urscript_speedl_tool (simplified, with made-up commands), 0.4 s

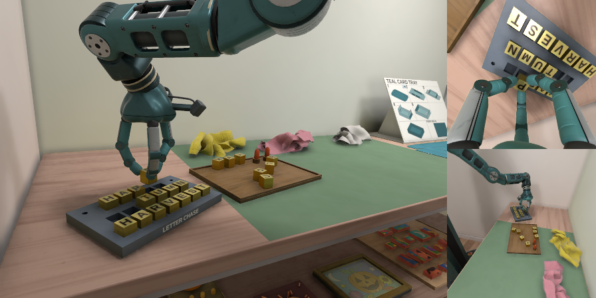R -132 184 506, 0 100 0, -57 0 -82, 21, tips 0 -17 152, 17 10 153, -17 10 153. Camera 248, 1 26 96, 100 -6 0

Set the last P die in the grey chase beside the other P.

speedl(in_tool([0.000, 0.001, 0.007, 0.00, 0.00, 0.00]), a=5)
rq_move(245)
set_thumb([0.000, 0.000, 0.000])
set_index([0.000, 0.000, 0.000])
set_middle([0.000, 0.000, 0.000])
